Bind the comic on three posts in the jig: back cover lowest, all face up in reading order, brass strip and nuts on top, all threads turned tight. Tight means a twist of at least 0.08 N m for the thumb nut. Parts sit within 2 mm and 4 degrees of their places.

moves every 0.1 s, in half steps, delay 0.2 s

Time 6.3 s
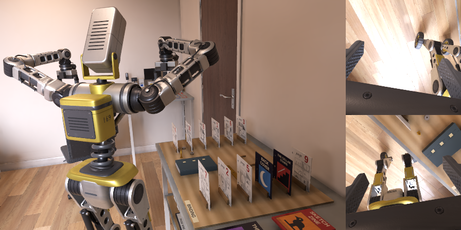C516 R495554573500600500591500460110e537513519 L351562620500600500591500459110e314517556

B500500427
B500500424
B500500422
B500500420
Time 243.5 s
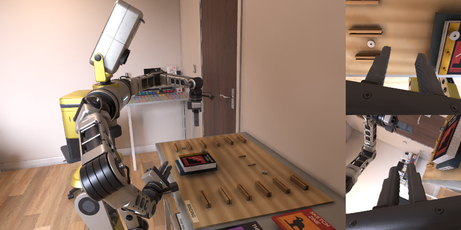C516 R491614476533481593557582496013e458570379 L527606571500600500499500400038e477548621

B500500555
B500500543
B500500526
hold
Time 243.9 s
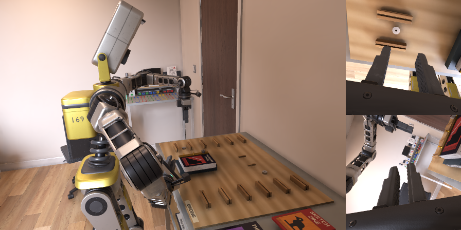C516 R495614490515481597557582507013e482570388 L512606590500600500517500402038e452548629

R501500497 L502500499
hold
hold
hold
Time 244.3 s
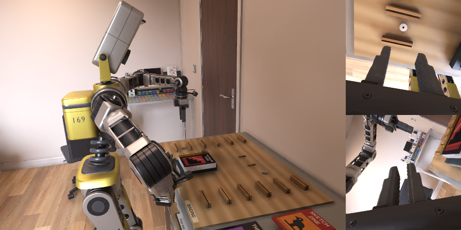C516 R495614490513481597557582508013e484570389 L511606591500600500519500402038e450548630

L500518500
L500540500
L500562500
L500574500
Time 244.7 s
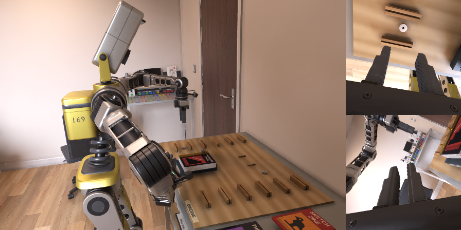C516 R495614490513481597557582508013e484570389 L511609591500600500519500402038e450549629

L500584500
L500588500
L500582500
L500572500
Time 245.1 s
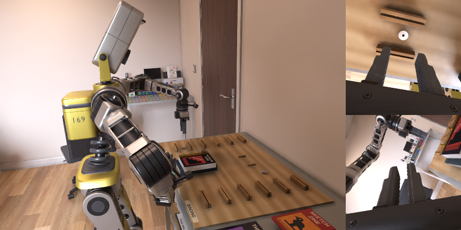C516 R495614490513481597557582508013e484570389 L511626591499600500519500402038e452554629

L500554500
L500536500
L500516500
hold
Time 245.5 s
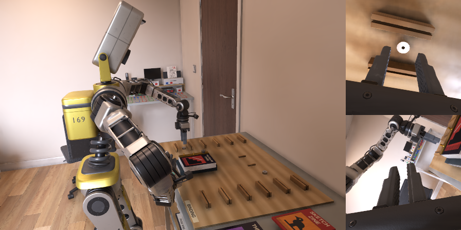C516 R495614490513481597557582508013e484570389 L511640591499600500519500402038e454560628

hold
L500500500
hold
L498510501
L497526499e503504498
L497534499e507508495
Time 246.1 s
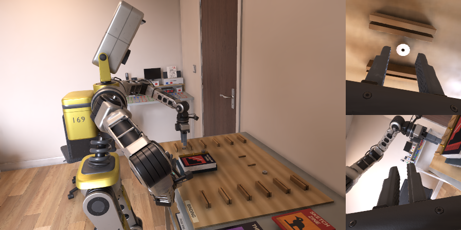C516 R495614490513481597557582508013e484570389 L511641591500600500519500402038e454561627

L499532498e505510497
L500522500e503508498
L500510500e502502499
hold
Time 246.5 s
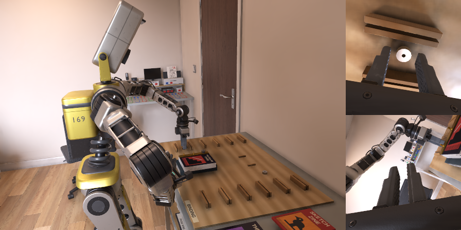C516 R495614490513481597557582508013e484570389 L511648591500600500519500402038e456563626

hold
L500500500500500500462
hold
hold
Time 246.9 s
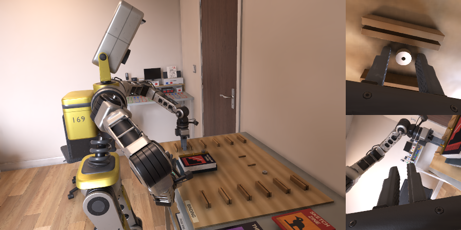C516 R495614490513481597557582508013e484570389 L511649591500600500519500402037e456563626

hold
L500496500
L501480497
L502462492500498500500
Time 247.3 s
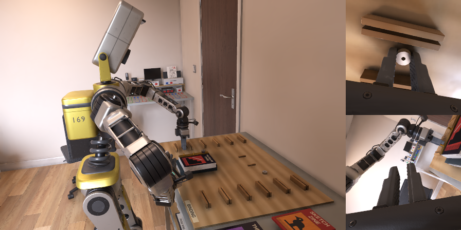C516 R495614490513481597557582508013e484570389 L511648591500600500519500402021e456563626

L508450465500490500500
L514448436500482500500
L517454415500476500500
L518458407500474500500
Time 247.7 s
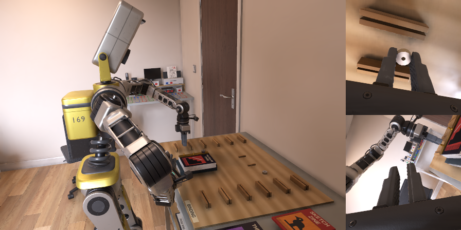C516 R495614490513481597557582508013e484570389 L512639583500600500526500403021e458560625

L517462405500472500500
L519462404500472500500e564488456
L519462404500472500500
L520464406500472500500
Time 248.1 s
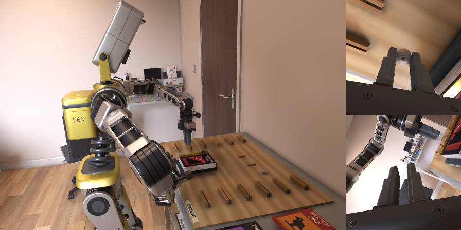C516 R495614490513481597557582508013e484570389 L516630563500600500545500411021e472559617

L518464410498474501500
L515468417497476499500
L511486442499484498500
L506502469500492500500
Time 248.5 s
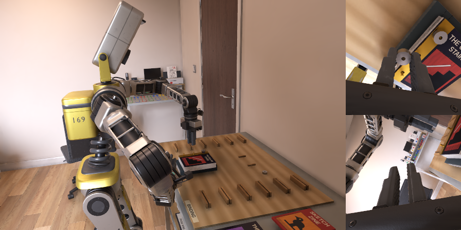C516 R495614490513481597557582508013e484570389 L520622543500600500562500422021e484558605

L504508488500496500500
hold
L501502497
hold
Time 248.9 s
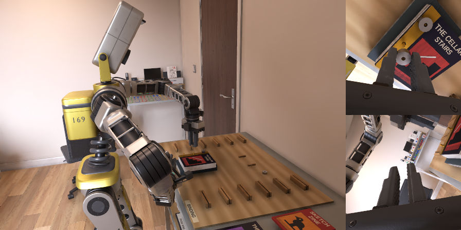C516 R495614490513481597557582508013e484570389 L521623538500600500565500424021e486558601

L500500500
hold
L500502500
L500514500
L500528500
L501532502
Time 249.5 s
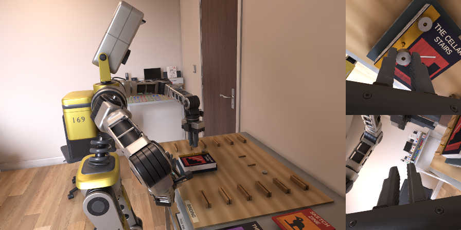C516 R495614490513481597557582508013e484570389 L521623538500600500565500424021e486559601

L500530500
L498522501
L498514501
L500510500
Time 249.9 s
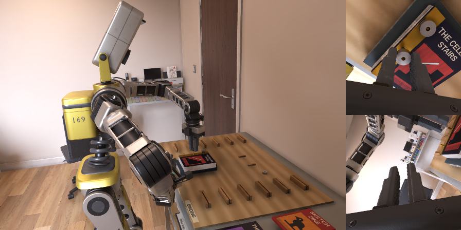C516 R495614490513481597557582508013e484570389 L521630538500600500565500424021e486562600

L500510500
hold
hold
L501500502500512500505
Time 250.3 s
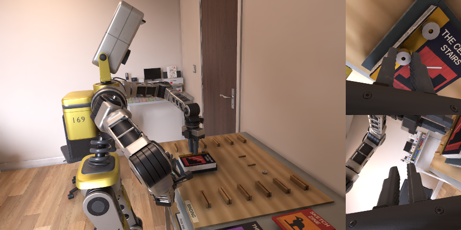C516 R495614490513481597557582508013e484570389 L521632538500600500565500424021e486563600

L501500502500532500500
L501500502500562500500
L501500502500590500500
L501500502500602500500
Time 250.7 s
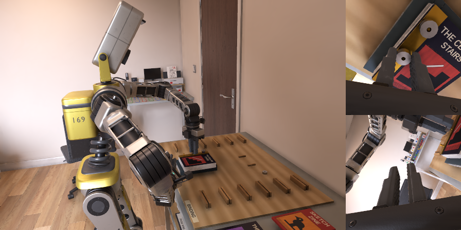C516 R495614490513481597557582508013e484570389 L521632538500600500551500414021e486562600

L500500500502604499500
L502500499502604499500
L502500499502598499500
L501500502500562500500
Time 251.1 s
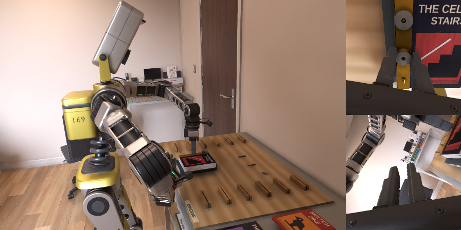C516 R495614490513481597557582508013e484570389 L521632538500600500477500403021e487561600

L501500502500514500510
L500500500500458500508
L500500500502412499500
L500500500502392499500e500502500
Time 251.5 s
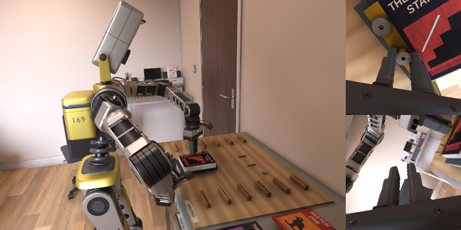C516 R495614490513481597557582508013e484570389 L521632538500600500445500416021e487560600

L501500502500390500500
L501500502500390500500
L500500500500390500500
L499500498500390500500
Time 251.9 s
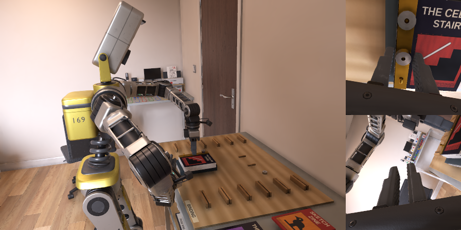C516 R495614490513481597557582508013e484570389 L521632539500600500526500403029e487562600

L500500500500390500500
L500500500500390500500
L500500500500390500500
L500500500500390500500
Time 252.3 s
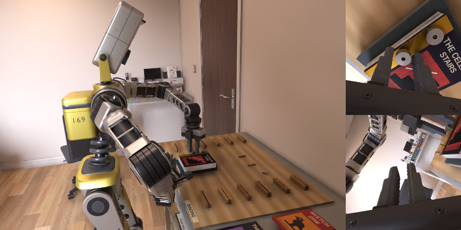C516 R495614490513481597557582508013e484570389 L521632538500600500589500454029e486564600

L500500500500390500500
L500500500500390500500
L500502500500388500500e499506498
L500500500502388499500
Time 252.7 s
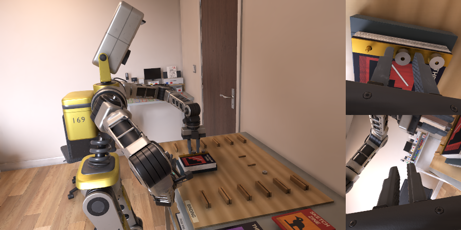C516 R495614490513481597557582508013e484570389 L521632538500600500597500525029e485567600

L500500500502390499500
L499500498500390500500
L500500500500390500500
L500500500500390500500
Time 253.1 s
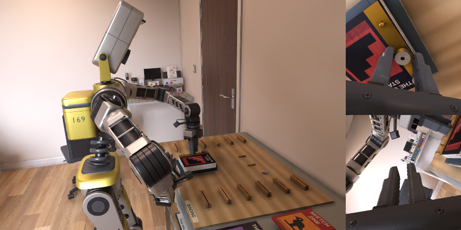C516 R495614490513481597557582508013e484570389 L521632538500600500536500593029e485569600

L500502500500390500500
L500500500500390500500
L500500500500398500500
L500500500500436500500
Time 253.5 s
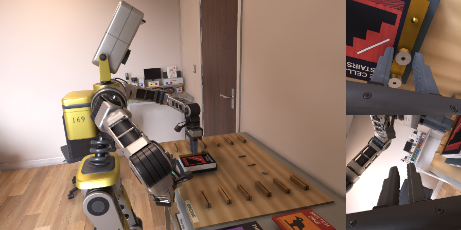C516 R495614490513481597557582508013e484570389 L521632538500600500465500594029e484572600

hold
hold
hold
L500500500500546500487
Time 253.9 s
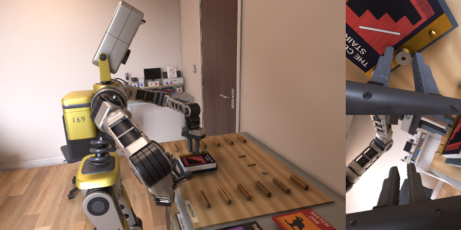C516 R495614490513481597557582508013e484570389 L521632538500600500425500566029e483574600

L500500500500592500500
L500500500500608500500
L500500500500610500500
L500500500500612500500
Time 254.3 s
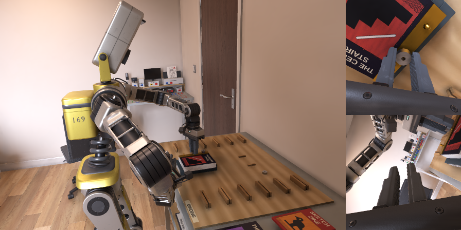C516 R495614490513481597557582508013e484570389 L521632538500600500451500587021e484573600

L500500500500610500500
L500500500500610500500e506480501
L500500500500610500500
L500500500500610500500
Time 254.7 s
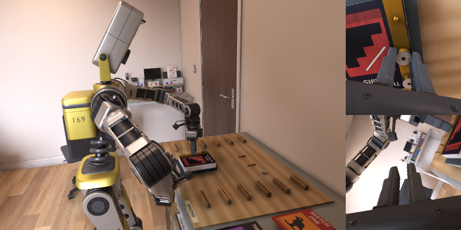C516 R495614490513481597557582508013e484570389 L521632538500600500541500591021e485569600

L500500500500610500500
L501500502500612500500
L501500502500612500500
L501500502500610500500
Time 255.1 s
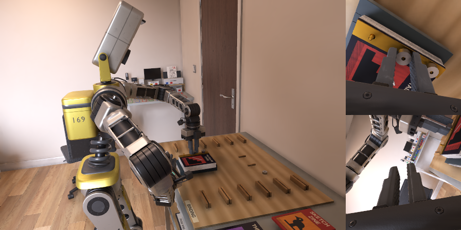C516 R495614490513481597557582508013e484570389 L521632538500600500592500540021e485566600

L501500502500610500500
L501500502500610500500
L500500500500610500500
L500500500501610497500
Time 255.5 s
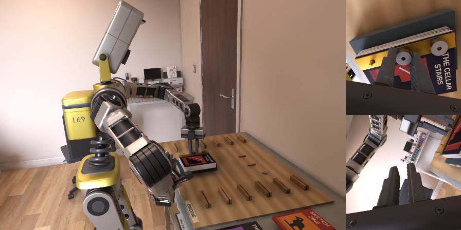C516 R495614490513481597557582508013e484570389 L521632538499600500586500449021e486564600

L500500500499610498500
L501500502500610500500
L500500500500610500500
L500500500502610499500e505484497
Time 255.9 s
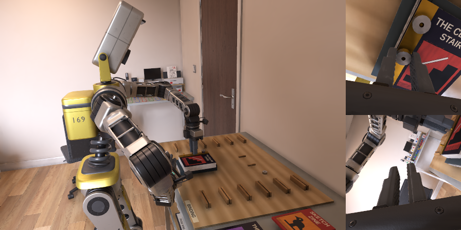C516 R495614490513481597557582508013e484570389 L521632538500600499521499402021e486562600

L500500500502604499500
L500500500500564500500
L500500500500514500510
L500500500500458500508
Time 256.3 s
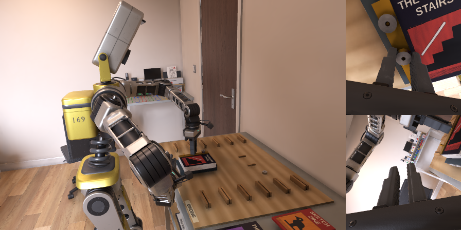C516 R495614490513481597557582508013e484570389 L521632538500600500447500415021e487560600

L500500500500412500500
L500500500500392500500
L500500500500390500500
L500500500500390500500
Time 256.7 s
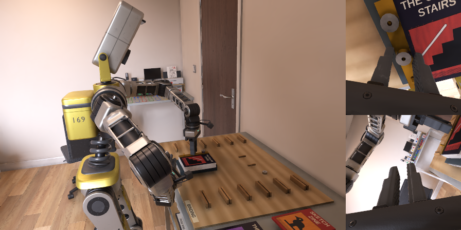C516 R495614490513481597557582508013e484570389 L521632538500600500485500401029e487561600

L500500500500390500500
L500500500500390500500
L501500502500390500500e498504501
L501500502500390500500
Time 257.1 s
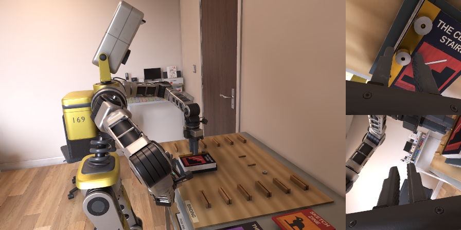C516 R495614490513481597557582508013e484570389 L521632538500600500563500422029e486563600

L500500500500390500500
L499500498500390500500
L500500500500390500500
L500500500500390500500
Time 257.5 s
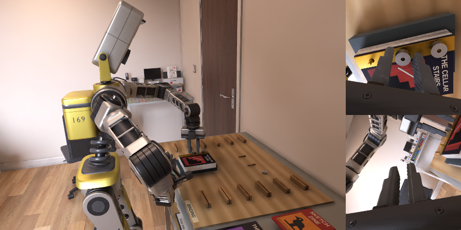C516 R495614490513481597557582508013e484570389 L521632538500600500600500494029e486565600

L500500500500390500500
L500500500500390500500
L500500500499390498500
L500500500500390500500
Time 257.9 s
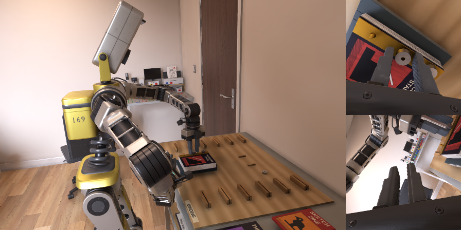C516 R495614490513481597557582508013e484570389 L521632538500600500571500570029e485568600

L500500500500390500500
L500502500500390500500e499508498
L500500500500390500500
L500500500500388500500
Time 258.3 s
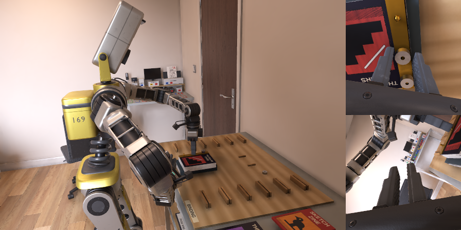C516 R495614490513481597557582508013e484570389 L521632538500600500506500600029e484571600

L499500498500396500500
L500500500500436500500
L500500500
hold
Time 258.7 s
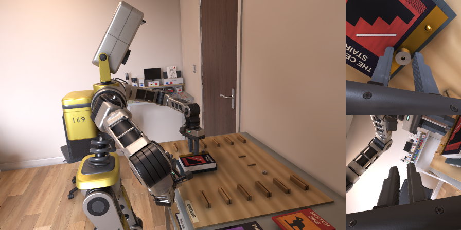C516 R495614490513481597557582508013e484570389 L521632538500600500431500573029e483573600

L500500500500500500500
hold
L500500500500508500487
L500500500500546500500
L500500500500588500500
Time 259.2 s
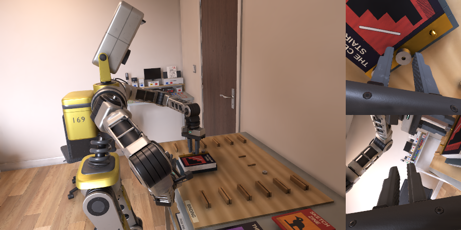C516 R495614490513481597557582508013e484570389 L521632538500600500425500566029e483574600

L500500500500606500500
L500500500500610500500
L500500500500610500500
L500500500500610500500
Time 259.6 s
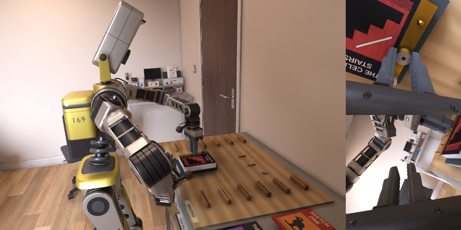C516 R495614490513481597557582508013e484570389 L521632538500600500470500595021e484572600

L500500500500612500500
L500500500502612499500
L500500500502610499500
L501500502500610500500
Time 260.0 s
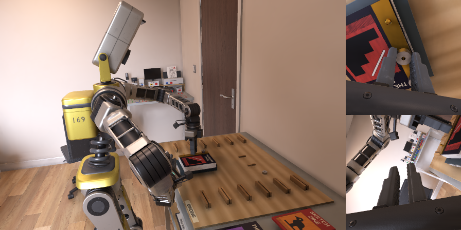C516 R495614490513481597557582508013e484570389 L521632538500600500551501586021e485569600

L501500502500610500500
L501500502500610500500e504482499
L500500500500610500500
L500500500500610500500
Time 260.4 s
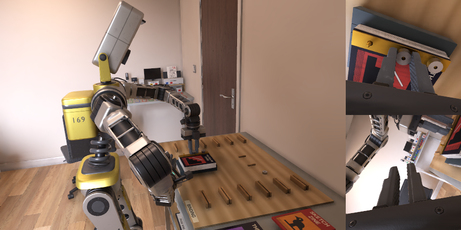C516 R495614490513481597557582508013e484570389 L521632538500600500600500510020e486565600

L500500500500610500500
L500500500500610500500
L500500500500610500500
L500500500500612500500
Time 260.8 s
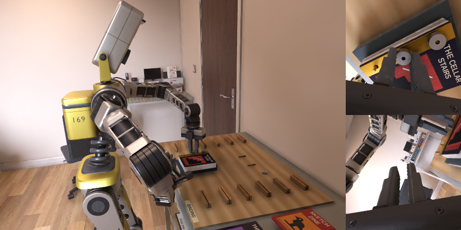C516 R495614490513481597557582508013e484570389 L521632538500600500574500433020e486563600

L500500500500612500500
L500500500500610500500
L500500500500610500500
L500500500500602500500
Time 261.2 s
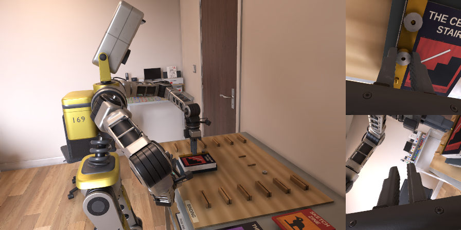C516 R495614490513481597557582508013e484570389 L521632538500600500510500400020e487561600

L500500500500564500500
L500500500500516500510
L500500500500458500509
L500500500500412500500e500500500
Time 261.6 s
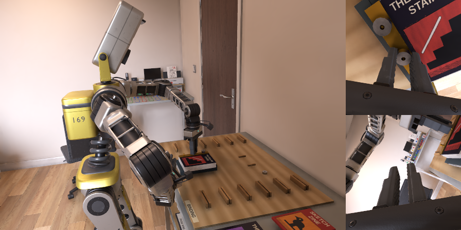C516 R495614490513481597557582508013e484570389 L521632538500600500445500417020e487560600

L498500501500392500500
L500500500500390500500
L500500500500390500500
L501500502500390500500
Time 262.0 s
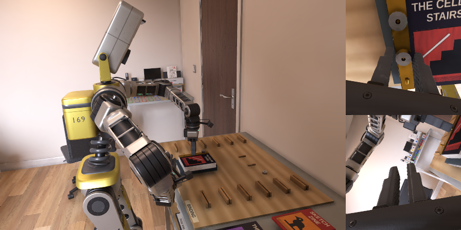C516 R495614490513481597557582508013e484570389 L521632538500600500505500400029e487561600

L500500500500390500500
L500500500500390500500
L500500500500390500500
L500500500500388500500
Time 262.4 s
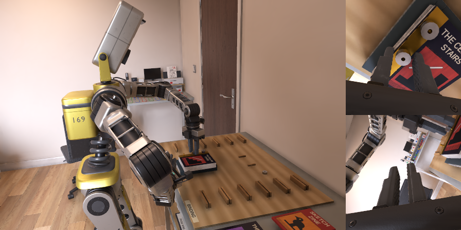C516 R495614490513481597557582508013e484570389 L521632538500600500577500437029e486564600

L500500500500388500500
L500500500500390500500e498506501
L500502500500390500500
L500500500500390500500
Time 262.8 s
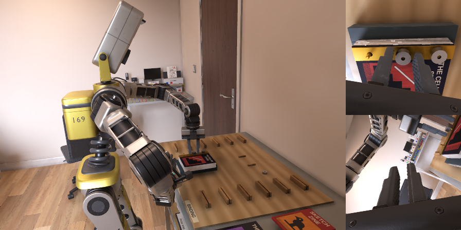C516 R495614490513481597557582508013e484570389 L521632538500600500599500515029e486566600

L500500500500390500500
L500500500500390500500
L500500500500390500500
L500500500500390500500
